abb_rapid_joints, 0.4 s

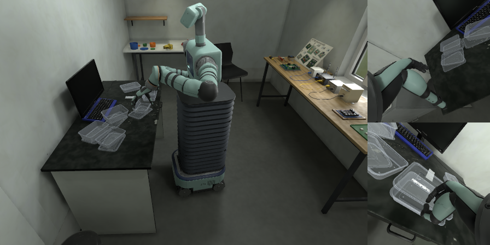R joints -19 18 10 129 41 -80 43, 320 -346 60, 5 14 -99, 95 -31 1, 0, tips 15 29 91, 16 45 92, 6 37 56. L joints 38 90 -26 134 89 -84 83, 419 301 302, 0 0 -100, -100 0 0, 81, tips 13 10 103, 18 -89 104, 3 -90 105. Torso joints 280. Base. Camera 400 1318 881, -16 -80 -57, -98 20 0
T_ROB_R: MoveAbsJ [-19.5,18.0,9.7,128.8,41.3,-80.4,43.1], vmax, fine, tool0;
T_ROB_R: g_MoveTo 0.0;
T_ROB_R: Set_thumb [14.7,28.8,90.6];
T_ROB_R: Set_index [16.2,44.9,91.7];
T_ROB_R: Set_middle [5.7,37.2,56.2];
T_ROB_L: MoveAbsJ [38.0,90.4,-26.0,133.5,89.0,-83.9,83.3], vmax, fine, tool0;
T_ROB_L: g_MoveTo 80.6;
T_ROB_L: Set_thumb [12.7,10.3,103.3];
T_ROB_L: Set_index [17.8,-89.0,104.3];
T_ROB_L: Set_middle [3.4,-89.5,105.2];
Set_torso [280.5];
Set_base [0.0,0.0,0.0];

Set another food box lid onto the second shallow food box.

T_ROB_R: MoveAbsJ [-20.4,18.0,10.2,131.5,42.9,-84.2,45.2], vmax, fine, tool0;
T_ROB_R: Set_thumb [15.3,32.5,88.9];
T_ROB_R: Set_index [16.7,42.0,89.7];
T_ROB_R: Set_middle [5.7,36.8,56.1];
T_ROB_L: Set_thumb [12.7,10.2,103.3];
T_ROB_L: Set_middle [3.4,-89.5,105.3];
Set_base [-0.1,-0.1,0.0];
